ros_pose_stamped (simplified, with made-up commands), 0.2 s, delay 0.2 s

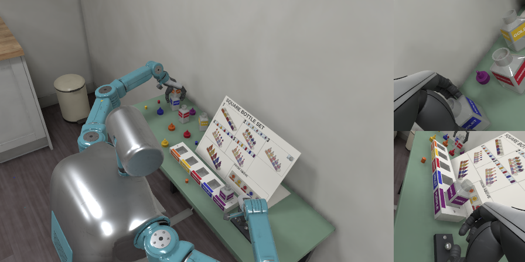R 459 -210 42, 0 0 -100, 64 77 0, 11, tips 18 28 106, 17 65 108, 6 43 74. L 644 516 61, 0 0 -100, -97 23 0, 59, tips 15 -10 124, 21 -83 125, 4 -84 125. Base. Camera -148 -657 1092, 47 58 -66, 81 -59 6
right_pose: {position: {x: 0.4585, y: -0.2103, z: 0.0417}, orientation: {x: 0.343, y: 0.939, z: -0.001, w: 0.001}}
right_gripper: {position: 0.0109}
right_thumb: {thumb_x: 0.0175, thumb_y: 0.0285, thumb_z: 0.1062}
right_index: {index_x: 0.0175, index_y: 0.0654, index_z: 0.1077}
right_middle: {middle_x: 0.0061, middle_y: 0.0434, middle_z: 0.0742}
left_pose: {position: {x: 0.6443, y: 0.5156, z: 0.0611}, orientation: {x: -0.620, y: 0.785, z: 0.002, w: 0.001}}
left_gripper: {position: 0.0589}
left_thumb: {thumb_x: 0.0147, thumb_y: -0.0097, thumb_z: 0.1240}
left_index: {index_x: 0.0208, index_y: -0.0834, index_z: 0.1252}
left_middle: {middle_x: 0.0035, middle_y: -0.0838, middle_z: 0.1249}
base: {forward: 0.0000, left: 0.0000, turn_left: 0.000}

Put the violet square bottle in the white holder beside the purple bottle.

right_pose: {position: {x: 0.4586, y: -0.2102, z: 0.0416}, orientation: {x: 0.343, y: 0.939, z: -0.001, w: 0.001}}
right_gripper: {position: 0.0111}
right_thumb: {thumb_x: 0.0172, thumb_y: 0.0283, thumb_z: 0.1062}
right_index: {index_x: 0.0175, index_y: 0.0648, index_z: 0.1079}
right_middle: {middle_x: 0.0060, middle_y: 0.0435, middle_z: 0.0747}
left_pose: {position: {x: 0.6445, y: 0.5156, z: 0.0599}, orientation: {x: -0.620, y: 0.785, z: 0.002, w: 0.000}}
left_gripper: {position: 0.0351}
left_thumb: {thumb_x: 0.0147, thumb_y: -0.0229, thumb_z: 0.1240}
left_index: {index_x: 0.0208, index_y: -0.0713, index_z: 0.1252}
left_middle: {middle_x: 0.0041, middle_y: -0.0717, middle_z: 0.1249}
